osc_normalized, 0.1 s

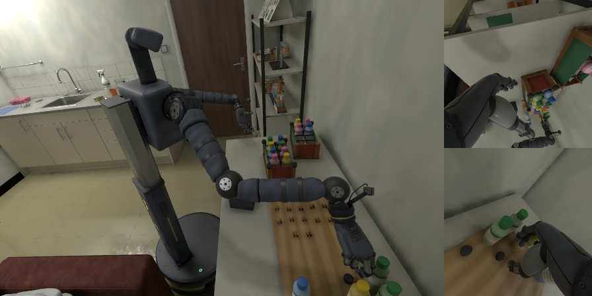R 139 -858 918, 0 1 -100, -46 -89 -1, 39, tips 15 20 124, 24 74 125, 6 74 125, -10 41 66, -21 39 59. L 575 -94 972, -28 -96 7, 9 5 99, 96, tips 15 12 123, 21 -106 124, 4 -106 125, -13 -107 122, -28 -104 102. Base. Camera -310 -907 1572, 51 67 -54, 73 -67 -13

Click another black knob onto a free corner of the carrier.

[-0.010, -0.008, -0.115, 0.000, 0.000, 0.000, 0.19, 0.000, 0.000, 0.000, 0.000, 0.000, 0.000, 0.000, 0.000, 0.000, 0.000, 0.000, 0.000, 0.000, 0.000, 0.000, 0.000, 0.000, 0.000, 0.000, 0.000, 0.000, -1.00, 0.000, 0.000, 0.000, 0.000, 0.000, 0.000, 0.000, 0.000, 0.000, 0.000, 0.000, 0.000, 0.000, 0.000, 0.000, 0.000, 0.000, 0.000]
